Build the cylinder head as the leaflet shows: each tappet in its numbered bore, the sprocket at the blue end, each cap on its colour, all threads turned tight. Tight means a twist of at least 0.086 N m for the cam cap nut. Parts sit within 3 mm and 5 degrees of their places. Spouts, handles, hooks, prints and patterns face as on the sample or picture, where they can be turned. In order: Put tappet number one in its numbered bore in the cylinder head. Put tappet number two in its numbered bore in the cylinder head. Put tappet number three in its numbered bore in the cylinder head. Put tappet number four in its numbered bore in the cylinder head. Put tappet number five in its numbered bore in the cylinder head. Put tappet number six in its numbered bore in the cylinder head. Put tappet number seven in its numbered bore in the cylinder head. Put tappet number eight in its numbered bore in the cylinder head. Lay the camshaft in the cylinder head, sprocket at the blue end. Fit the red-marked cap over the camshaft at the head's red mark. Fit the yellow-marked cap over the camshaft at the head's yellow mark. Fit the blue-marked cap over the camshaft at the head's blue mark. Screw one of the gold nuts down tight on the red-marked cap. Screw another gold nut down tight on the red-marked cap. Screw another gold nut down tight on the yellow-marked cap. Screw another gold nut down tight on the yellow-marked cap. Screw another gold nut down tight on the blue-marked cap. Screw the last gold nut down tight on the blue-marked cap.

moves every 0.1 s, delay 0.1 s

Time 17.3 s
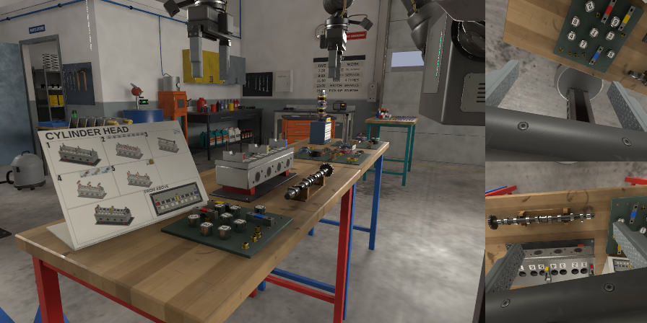C512 R567490494500600500462500407110e613389532 L483492425500600500538500593110e526415380

hold
R500497500 L500497500
R500491500e500491500 L500491500e500491500
R500482500e500482500 L500482500e500482500
R501474500e501475500 L501474500e500475500
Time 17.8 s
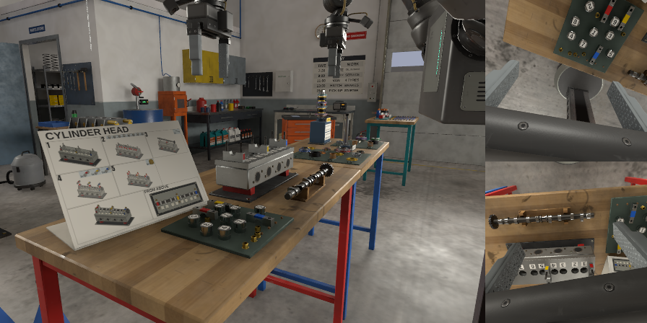C512 R567487494500600500462500407110e613388532 L482490425500600500538500593110e526415380

R501471500e503475500 L501471500e501474501
R501473500e502476500 L501472500e501475501
R500475500e501476500 L500475500e501476500
R500477500e499477500 L500477500e500477500
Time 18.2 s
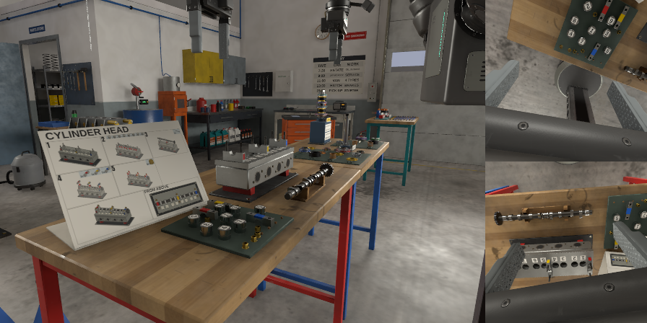C512 R568477494500600500462500407110e614379532 L483480425500600500538500593110e527405380

R499478500e499477500 L499479500e500477500
R500482500e496478500 L500482500e498479499
R500490500e496485500 L500489500e498486498
hold
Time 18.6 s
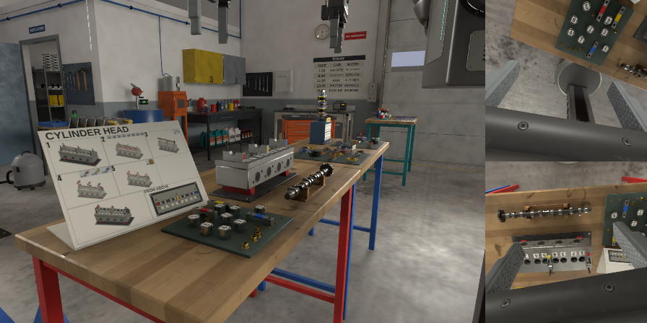C512 R567469494500600500462500407110e613370532 L483472425500600500538500593110e527396380

hold
L500500500
R500499500
hold
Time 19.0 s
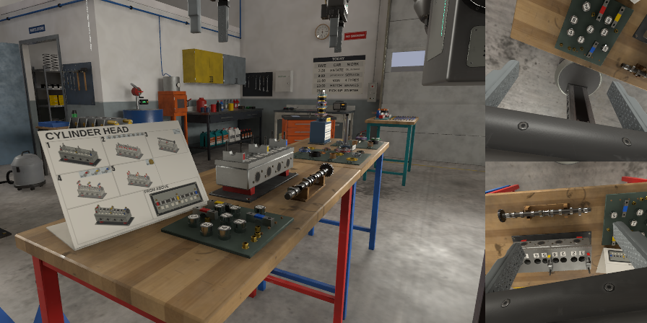C512 R567469494500600500462500407110e613368532 L482472425500600500538500593110e526395380

B500500501
B500500507
B500500517
B500500528
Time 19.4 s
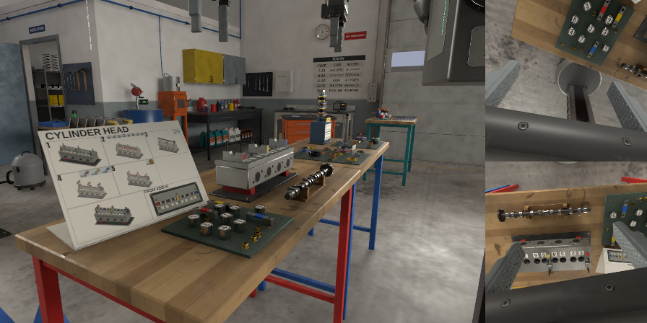C512 R567469494500600500463500407110e612368532 L483472423500600500537500593110e527395379

B500500537
L500500497 B500500546
R500499498 L500500497 B500500556
R500499498 B500500562
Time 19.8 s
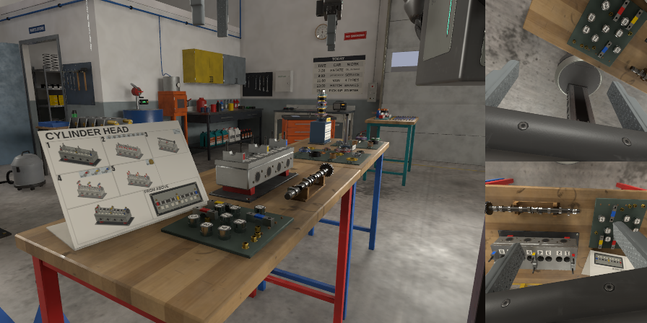C512 R561469484500600500474500403110e603368528 L485472405500600500526500597110e533395368

B500500569
L501500499 B500500575
B500500580
B500500584
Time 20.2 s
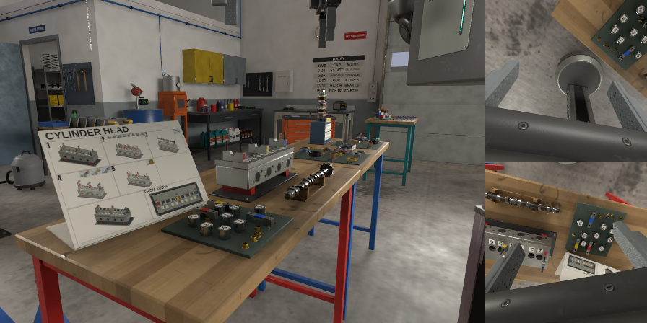C512 R553469467500600500494500400110e586368519 L495472373500600500506500600110e548395347

R501500499 L501499499 B500500586
B500500585
B500500585
B500500585
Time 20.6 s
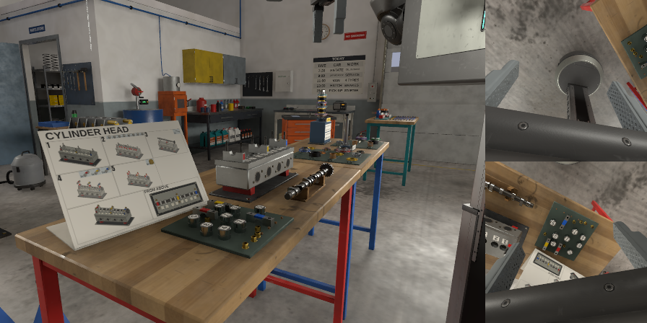C512 R548469443500600500518500402110e568368502 L514472338500600500482500598110e572395327

B500500580
B500500576
B500500570
B500500565
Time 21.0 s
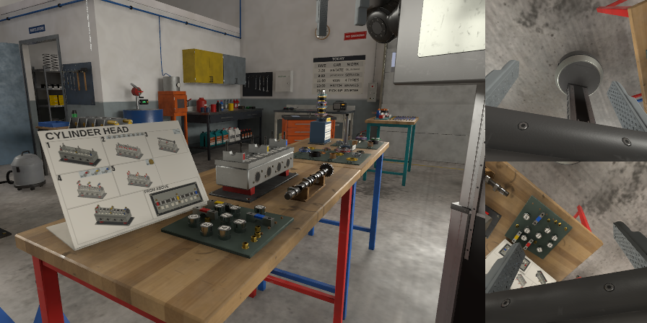C512 R549469421500600500540500408110e555368482 L540472312500600500460500592110e599395313

B500500558
L499499502 B500500549
B500500539
B500500530
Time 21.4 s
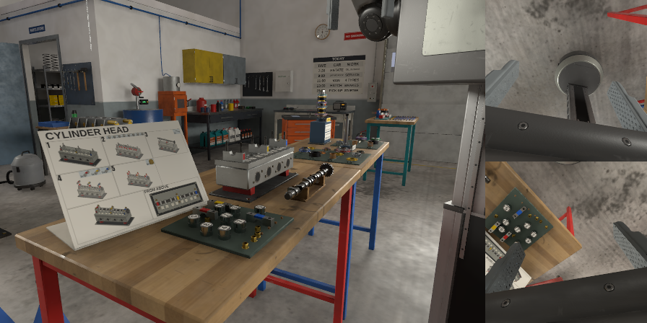C512 R553469406500600500554500416110e548368466 L561472297500600500446500584110e621395307

R499500502 L499500502 B500500521
B500500511
R499500502 L498500502 B504500503
B514500499
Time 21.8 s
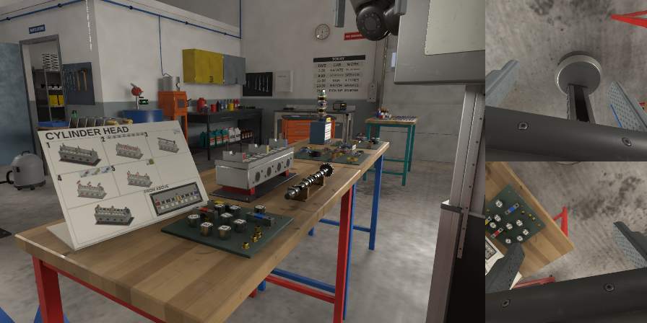C512 R554469401500600500558500419110e546368460 L568472293500600500442500581110e629395306

B527500499
B540500499
B550500500
B558500500
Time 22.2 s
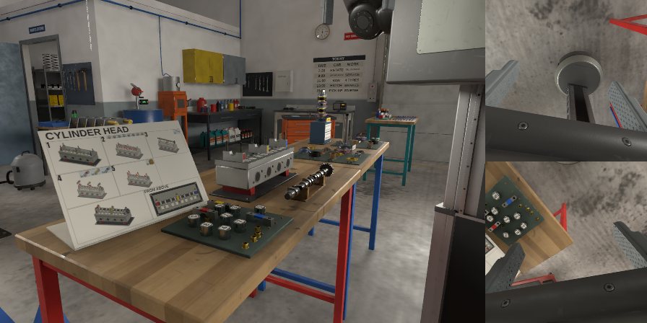C512 R545468396499600500558500419110e538368455 L559471287499600499442500581110e621395300

B563500500
B565500500
B563500500
L502498502 B561500500
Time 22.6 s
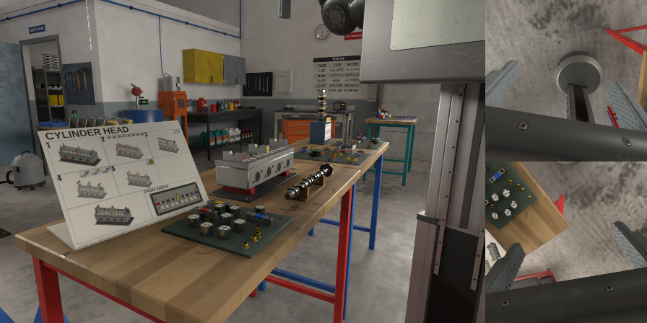C512 R523469379500600500558500419110e518368440 L536472271500600500442500581110e601395286

B554500499
B545500500
B533500500
B520500500
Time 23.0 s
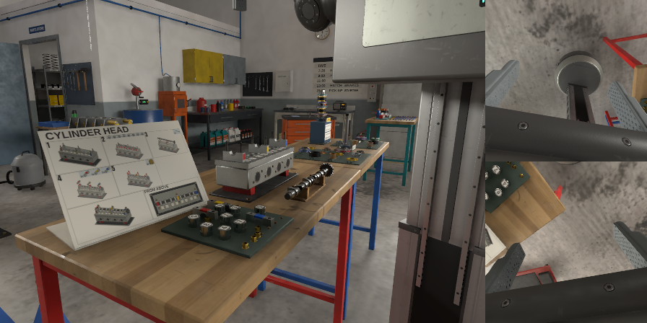C512 R505469367500600500558500419110e500368427 L518472258500600500442500581110e582395273

B509500499
B501500493
B499500483
B499500471
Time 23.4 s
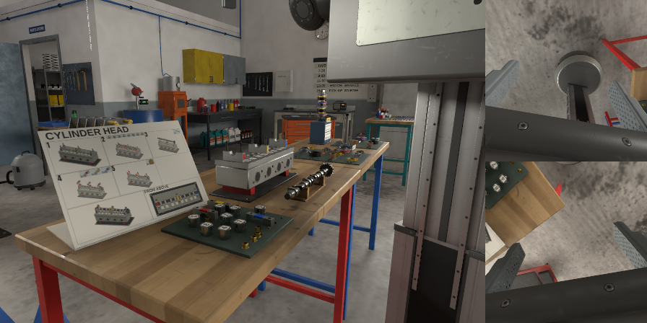C512 R503469367500600500557500418110e495368425 L515472258500600500443500582110e577395270

L496501501 B500500461
R495501500 B500500451
L496501501 B500500442
B500500434
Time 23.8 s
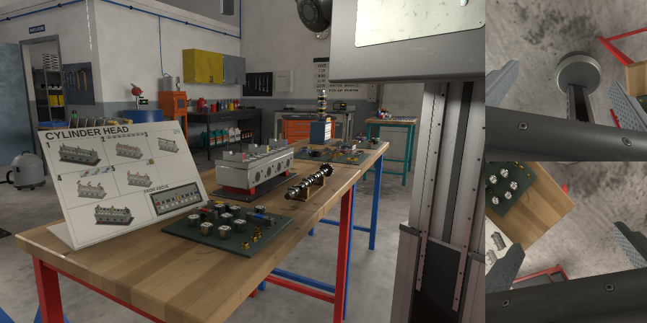C512 R499469377500600500547500412110e499368435 L498472268500600500453500588110e564395272

R502499503 L502498503 B500500428
B500500423
B500500419
L499500500 B500500415
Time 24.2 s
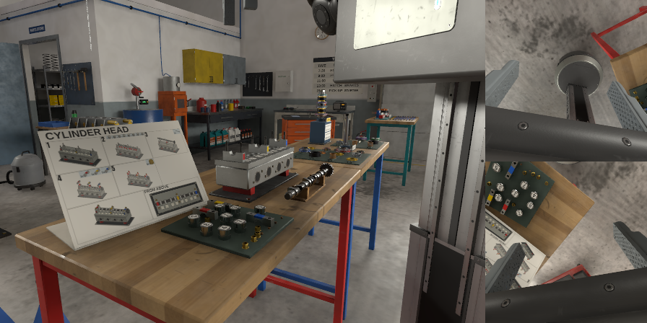C512 R498469398500600500528500404110e508368453 L474471291500600500472500596110e539395281

B500500416
R500500501 B500500416
B500500419
L502499500 B500500420
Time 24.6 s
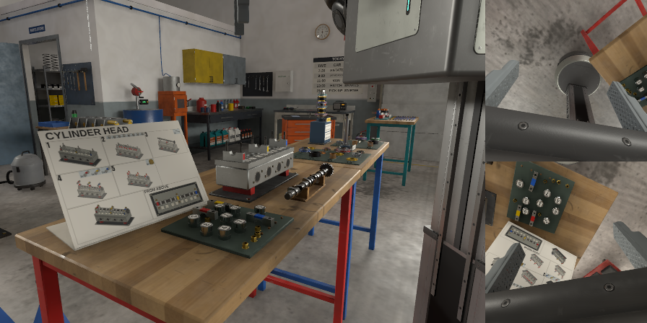C512 R499469421500600500504500400110e523368473 L450472323500600500496500600110e512395298

B500500427
B500500433
R500500498 B500500441
L500500498 B500500450
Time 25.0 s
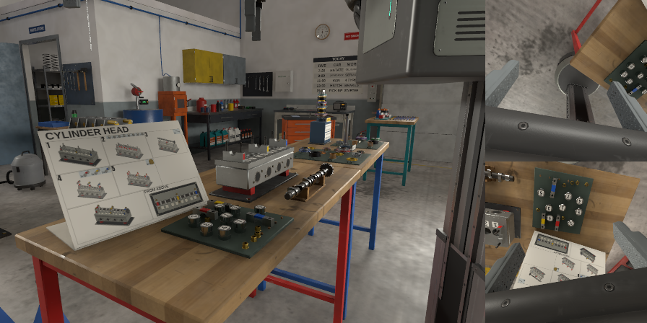C512 R506469441500600500483500401110e540368486 L438472354500600500517500599110e492395318

B500500460
L501500498 B500500471
L501500498 B500500482
R500500498 B500500491
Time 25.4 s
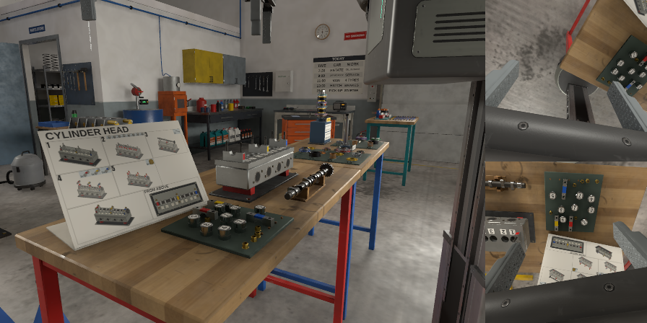C512 R511469450500600500473500404110e551368492 L434472371500600500527500596110e483395330

R499500498 L500500497
hold
hold
hold
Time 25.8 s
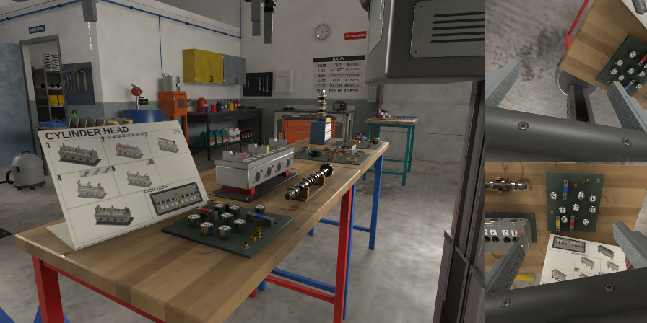C512 R511469450500600500472500404110e552368492 L434472372500600500528500596110e482395332

hold
R499494501500506500460e499502505
R498490501500512500460e498504509
R495489500500514500460e498504508
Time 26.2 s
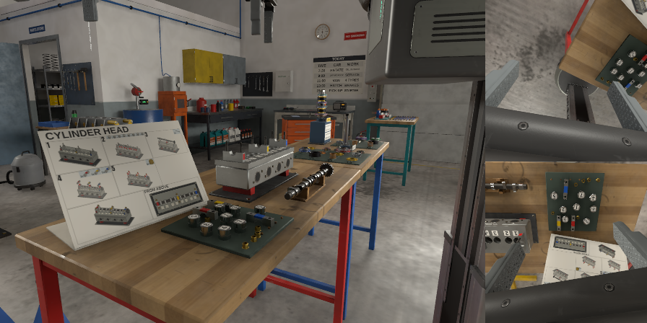C512 R511468450500600500468500405109e552369493 L434472372500600500528500596110e482395331

R493493501500513500460
R487497502500516500460
R481502503500522500467
R475508505500529500500
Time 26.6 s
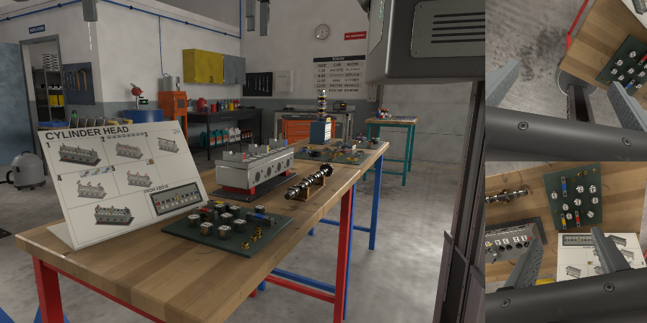C512 R507465450500600500449500414053e551370495 L434472372500600500528500596110e482395332

R471514506500535500500
R469518506500538500500
R470520505500539500500e474517496
R471521505500538500500e476517496
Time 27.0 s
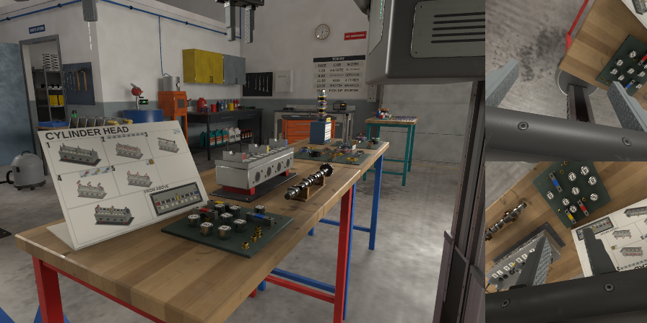C512 R496471453501600500416500445041e543375494 L434472372500600500528500596110e482395331

R473522505500538501500
R475524505500538501500
R476525505500538501500
R477526505500538500500
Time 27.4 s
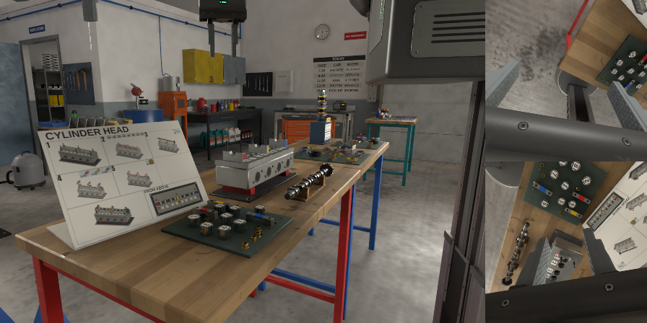C512 R486479454500600500400500493041e533383493 L434472372500600500528500596110e482395332

R478528504500539500500
R481529503500538500500
R483531502500538500500
R487532502501538500500
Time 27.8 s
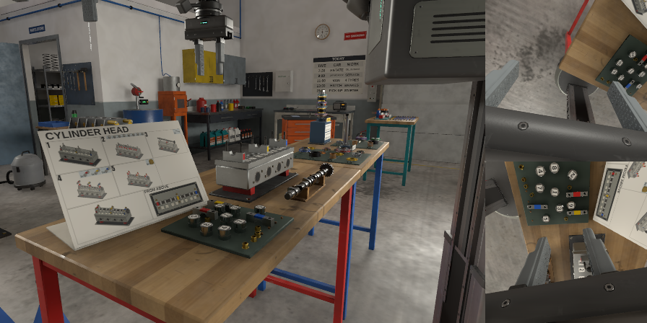C512 R478490456501600499410501543041e524393494 L434472372500600500528500596110e482395332

R490533502501538500500
R493533502500537501500e485526503
R494531501500534501500
R497526501500528501500
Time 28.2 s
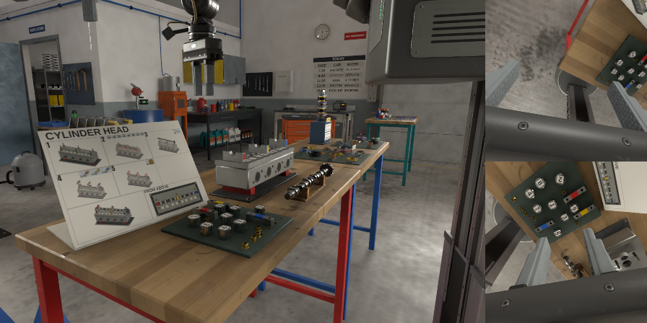C512 R474503457500600500441500581041e517404495 L434472372500600500528500596110e482395331

R499520500500522500500
R500511500500513500500
hold
hold
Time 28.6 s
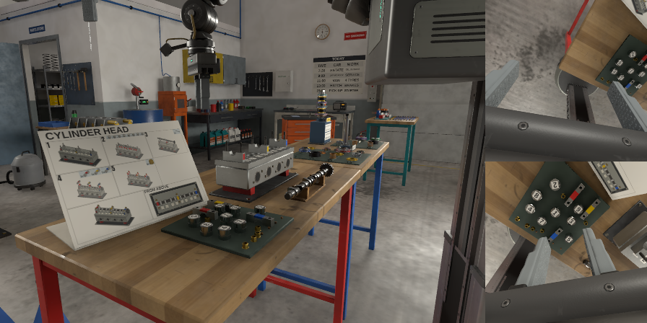C512 R473510457500600500464500593041e513411496 L434472372500600500528500596110e482395332

hold
hold
R501495500500504500500
R503491499500509500500
R505490498500511500500
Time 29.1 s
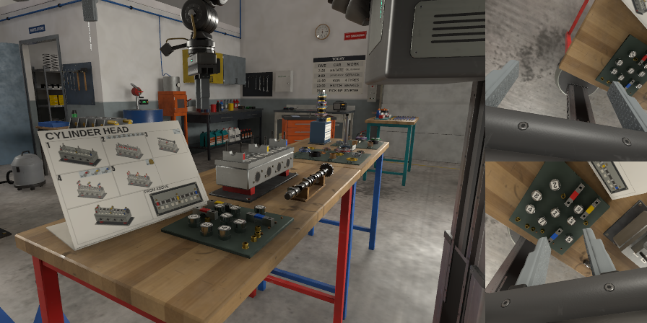C512 R474509457500600500465500594041e513411496 L434472372500600500528500596110e482395332

R508494496500511500500
R515499493500517500500
R521503490500524500500
R523511489500528500500
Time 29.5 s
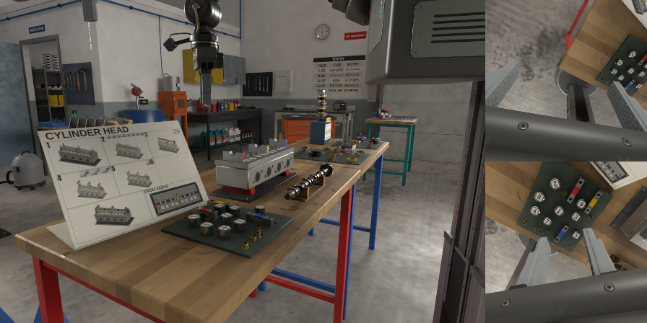C512 R476507455500600500481500598041e514409497 L434472372500600500528500596110e482395332

R520518490500530500500
R517527491500533500500e491521501
R513534493500536500500e489527500
R510538495500538499500e489529500
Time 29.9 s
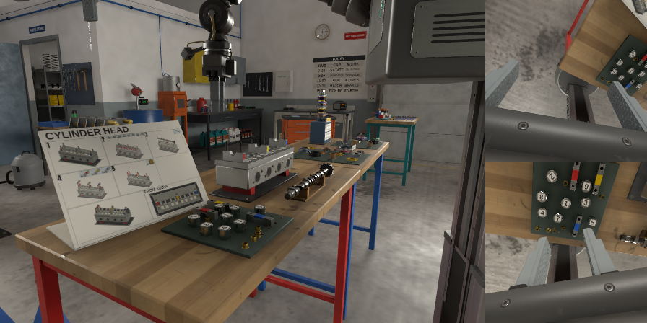C512 R484513451500600500520500598041e513415499 L434472372500600500528500596110e482395332

R507539497500539500500
R505539498500539500500
R503539499500538500500
R502539499500538500500
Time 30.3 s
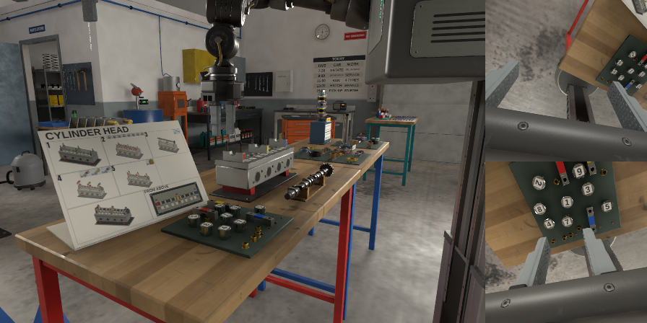C512 R487528450500600500565500576041e508427498 L434472372500600500528500596110e482395331

R501539500500538500500
R501539499500539500500
R500539500500539500500e497536499
R500539500500538501500e498535498
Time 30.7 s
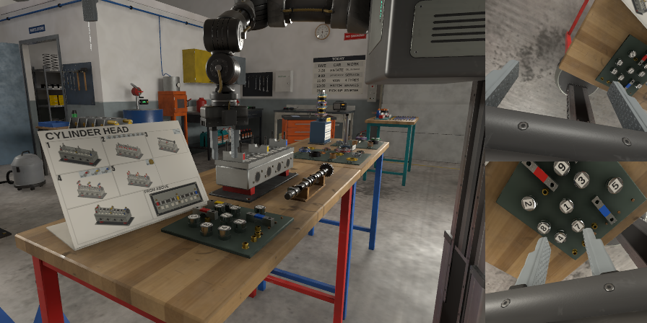C512 R488543450500600500594500534041e506442499 L434472372500600500528500596110e482395331

R500540500500539501500e500537499
R501539500500538500500e501537498
R501539500500539500500e503537499
R500538500500537500500e504536498
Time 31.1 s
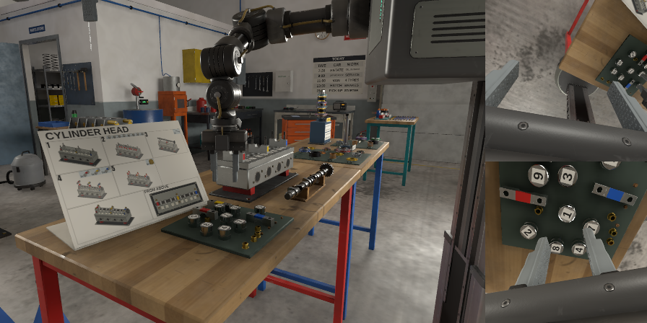C512 R488558449500600500599500484041e506456498 L434472372500600500528500596110e482395332

R500536500500535500500e505534498
R500531500500530500500
R500524500500524501500
R501513500500514501500
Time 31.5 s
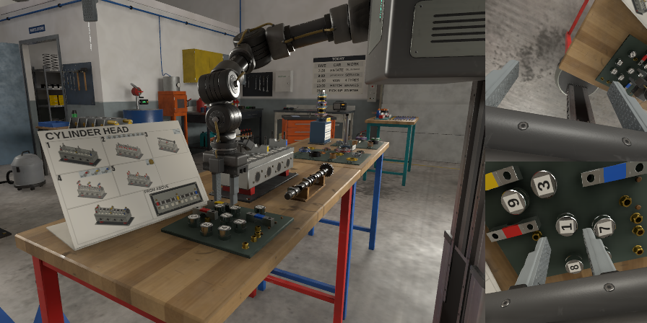C512 R488572450501600500581500441041e507469497 L434472372500600500528500596110e482395331

hold
R500500500
hold
hold
R501506500
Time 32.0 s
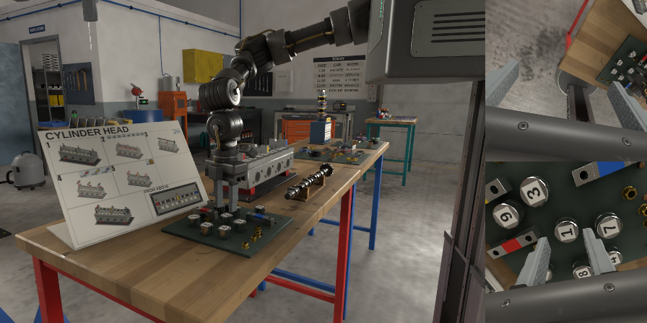C512 R488575450500600500573500432041e508473497 L434472372500600500528500596110e482395331

R501512500
R501514500
R500511500
R500508501
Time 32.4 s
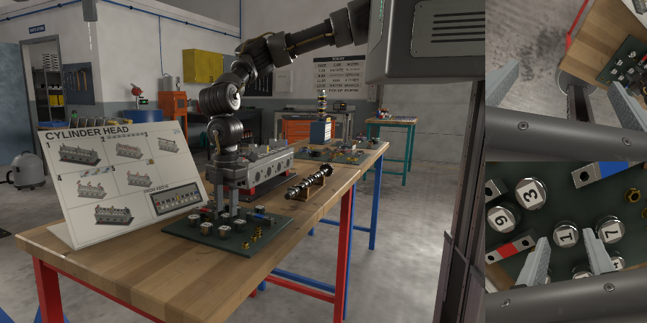C512 R488579449500600500573500432041e509475496 L434472372500600500528500596110e482395331

R501506501
R500503500
R500501500
hold
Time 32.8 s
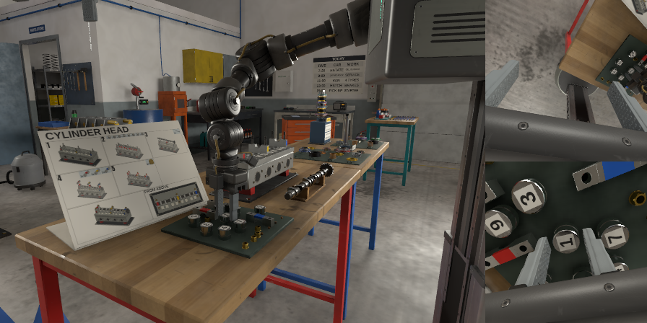C512 R488581450500600500573500432041e509477495 L434472372500600500528500596110e482395331

hold
R500500500500500500460
R500500500500500500460
R500500500500500500460
R500500500500500500468
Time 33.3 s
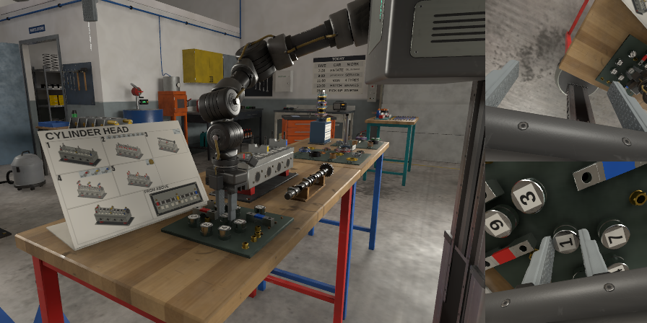C512 R488581450500600500573500432031e509477495 L434472372500600500528500596110e482395331

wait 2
R500493500
R500482500500499500500
R500468504e496475509
R502456510500498500500
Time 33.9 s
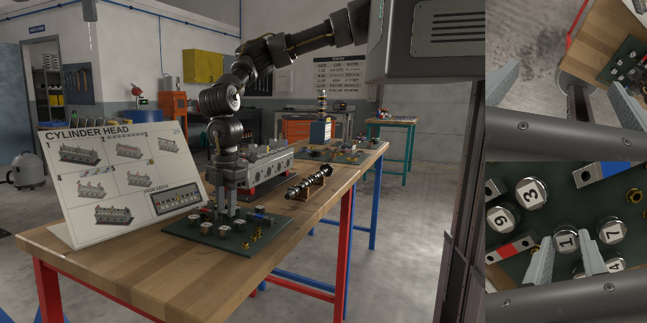C512 R488577450500600500574500432031e509475496 L434472372500600500528500596110e482395331

R502450519500497500500
R504450527500497499500
R504454536500497499500
R504458540500497499500
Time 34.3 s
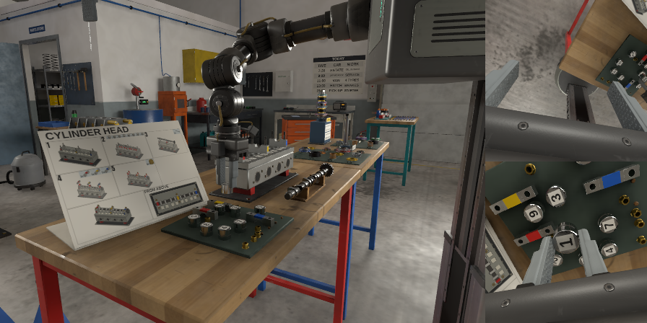C512 R489559457500600500576500435031e509462505 L434472372500600500528500596110e482395331

R504462546500497500500e519466540
R505466547500497500500e523468540
R505469550500497500500e527473539
R505472551500497500500e529475537
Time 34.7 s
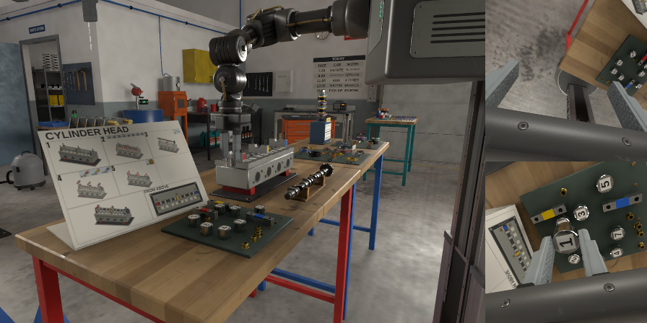C512 R491545475499600500578500438031e516449520 L434472372500600500528500596110e482395332

R505474552500497500500e531478535
R505475553500497500500
R505477555500497499500
R505480556500497499500
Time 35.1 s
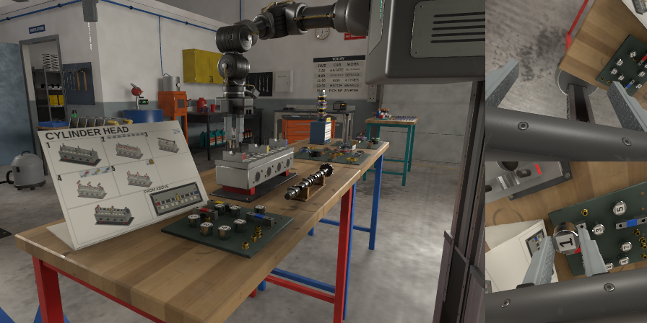C512 R493535495500600499581500441031e528441534 L434472372500600500528500596110e482395331

R505487554501497500500
R505495551501497500500
R505504543501497500500e521499515
R503512532
